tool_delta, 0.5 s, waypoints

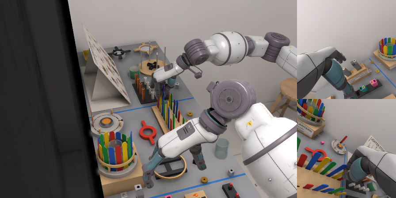R 49 855 1159, -13 98 15, -99 -12 -9, 0, tips 22 45 154, 25 66 156, 9 54 92. L 65 645 543, 0 100 0, 96 0 27, 119, tips 22 14 152, 30 -130 154, 6 -130 154. Base. Camera 975, 0 61 79, 100 1 0

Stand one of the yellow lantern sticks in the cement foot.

R494512452500500499501t502515495i502487495m500500496 L500500500 B500500500
